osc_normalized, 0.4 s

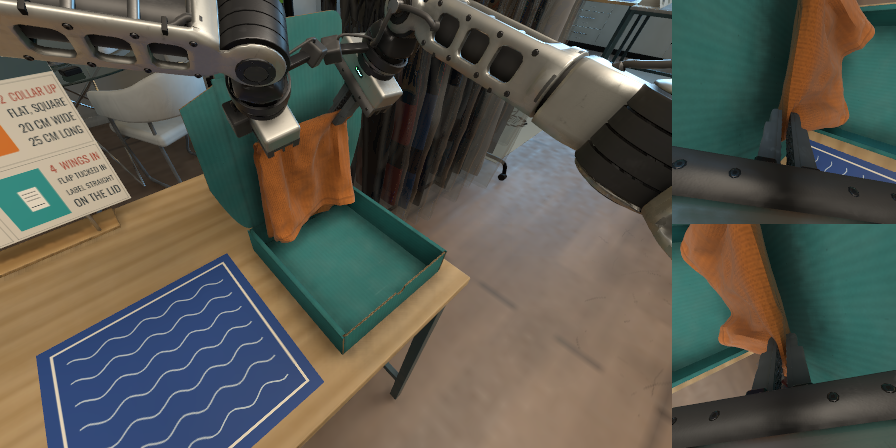R 636 50 1064, 32 49 -81, 60 56 57, 7. L 534 152 1065, 56 22 -80, -60 -56 -57, 7. Base. Head 5 45. Camera 121 7 1302, 70 6 -71, 9 -100 0

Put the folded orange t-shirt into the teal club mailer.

[-0.001, 0.003, -0.049, 0.014, -0.011, -0.001, 0.87, -0.001, 0.006, -0.050, 0.008, -0.019, 0.000, 0.86, 0.000, 0.000, 0.000, 0.000, 0.000]
